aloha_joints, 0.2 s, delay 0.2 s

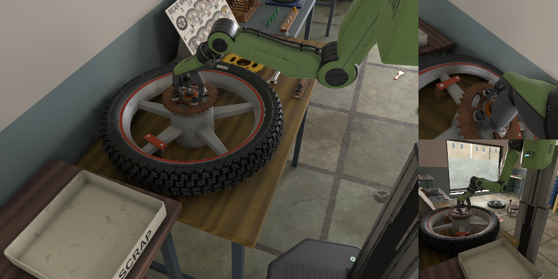R joints 9 7 99 -72 13, 537 -213 177, 1 2 -100, 98 -20 0, 30, tips 14 13 124, 15 72 124, 7 43 74, -10 40 66. Torso joints 896. Base. Camera 272 550 777, 19 -69 -70, -97 -22 -6
[0.158, 0.121, 1.732, -1.251, 0.231, 0.31, 0.014, 0.013, 0.124, 0.015, 0.072, 0.124, 0.007, 0.043, 0.074, -0.010, 0.040, 0.066, 0.896, 0.000, 0.000, 0.000]

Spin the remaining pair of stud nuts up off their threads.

[0.195, 0.129, 1.683, -1.238, 0.224, 0.33, 0.014, 0.014, 0.124, 0.015, 0.080, 0.125, 0.007, 0.043, 0.074, -0.010, 0.040, 0.066, 0.896, 0.000, 0.000, 0.000]
